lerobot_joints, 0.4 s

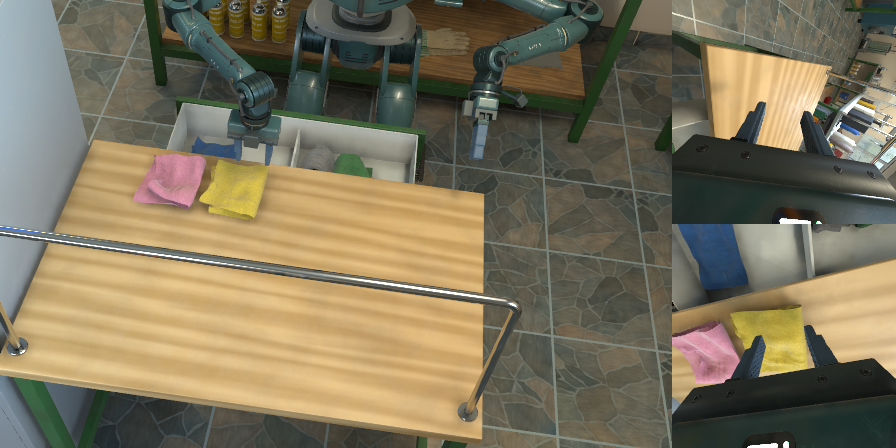R joints 85 35 -87 82 85 -91 47, 534 -195 878, 0 -4 -100, 1 100 -4, 55. L joints 65 74 -67 126 44 -63 -31, 509 300 956, 76 -1 -65, 65 -1 76, 49. Torso joints 336. Base. Camera 1728 38 2210, -61 -1 -79, -11 99 7
{"right_j1.pos": 85.4, "right_j2.pos": 35.1, "right_j3.pos": -87.5, "right_j4.pos": 81.7, "right_j5.pos": 84.9, "right_j6.pos": -91.1, "right_j7.pos": 46.9, "right_grip.pos": 50, "left_j1.pos": 65.4, "left_j2.pos": 74.1, "left_j3.pos": -66.7, "left_j4.pos": 126.5, "left_j5.pos": 44.0, "left_j6.pos": -63.5, "left_j7.pos": -31.2, "left_grip.pos": 45, "t1.pos": 335.9, "forward.pos": 0.0, "left.pos": 0.0, "turn_left.pos": 0.0}

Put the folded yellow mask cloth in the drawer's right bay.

{"right_j1.pos": 83.9, "right_j2.pos": 25.8, "right_j3.pos": -87.9, "right_j4.pos": 66.0, "right_j5.pos": 83.0, "right_j6.pos": -89.3, "right_j7.pos": 41.1, "right_grip.pos": 50, "left_j1.pos": 65.6, "left_j2.pos": 74.1, "left_j3.pos": -66.6, "left_j4.pos": 126.6, "left_j5.pos": 44.2, "left_j6.pos": -63.6, "left_j7.pos": -31.3, "left_grip.pos": 45, "t1.pos": 335.2, "forward.pos": -0.1, "left.pos": 0.0, "turn_left.pos": 0.0}
